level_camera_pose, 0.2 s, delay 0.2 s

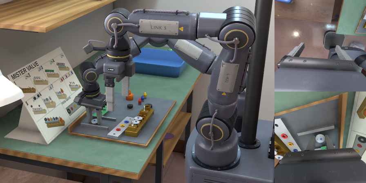R -159 796 1716, 8 98 16, -90 0 44, 32. L -45 496 1214, 0 100 0, 31 0 95, 110. Base. Camera 1630, 1 36 93, 100 -2 0
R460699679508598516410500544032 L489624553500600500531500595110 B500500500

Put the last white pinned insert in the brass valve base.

R465692679507599514409500542026
